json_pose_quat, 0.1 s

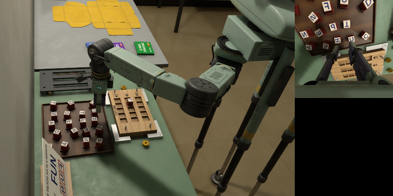R 712 -27 92, -1 -1 -100, -24 -97 1, 28. Base. Camera 881 838 879, -30 -71 -63, -95 28 14
{"arm": {"position": [0.712, -0.027, 0.092], "rotation": [0.004, 0.993, -0.121, -0.002], "gripper": 0.028}, "base": [0.000, 0.000, 0.000]}

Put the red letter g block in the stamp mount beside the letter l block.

{"arm": {"position": [0.766, -0.005, 0.092], "rotation": [-0.001, 0.987, -0.164, 0.001]}}
